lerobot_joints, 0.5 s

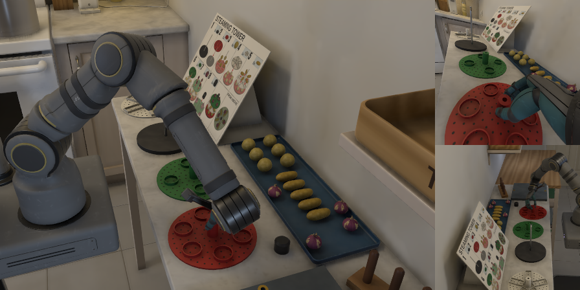R joints 21 40 -31 100 56 86 -107, 368 -153 41, -32 39 -87, 77 64 0, 18, tips 13 22 104, 18 53 105, 3 53 105. Torso joints 524. Base. Camera 145 -779 639, 29 80 -53, 94 -34 1
{"j1.pos": 20.8, "j2.pos": 40.3, "j3.pos": -30.9, "j4.pos": 100.1, "j5.pos": 56.2, "j6.pos": 85.7, "j7.pos": -106.7, "grip.pos": 22, "thumb_x.pos": 13.1, "thumb_y.pos": 22.2, "thumb_z.pos": 104.3, "index_x.pos": 18.0, "index_y.pos": 52.6, "index_z.pos": 105.1, "middle_x.pos": 3.5, "middle_y.pos": 52.9, "middle_z.pos": 105.0, "t1.pos": 523.6, "forward.pos": 0.0, "left.pos": 0.0, "turn_left.pos": 0.0}

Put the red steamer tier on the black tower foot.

{"j1.pos": 16.0, "j2.pos": 30.5, "j3.pos": -31.8, "j4.pos": 103.4, "j5.pos": 53.7, "j6.pos": 86.5, "j7.pos": -99.3, "grip.pos": 2, "thumb_x.pos": 14.0, "thumb_y.pos": 33.8, "thumb_z.pos": 101.5, "index_x.pos": 17.4, "index_y.pos": 45.0, "index_z.pos": 103.1, "middle_x.pos": 3.5, "middle_y.pos": 49.6, "middle_z.pos": 103.8, "t1.pos": 523.7, "forward.pos": 0.0, "left.pos": -0.1, "turn_left.pos": 0.0}
